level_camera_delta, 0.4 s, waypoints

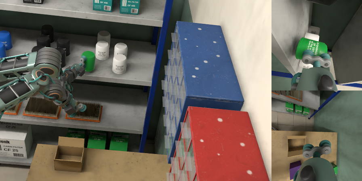R -127 1021 1024, 45 84 31, 82 -52 23, 40. L -155 1124 1499, 44 1 90, 5 -100 -2, 0. Camera 1324, 7 65 75, 99 -11 0

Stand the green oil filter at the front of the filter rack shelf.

R500500500 L497509503501500499500
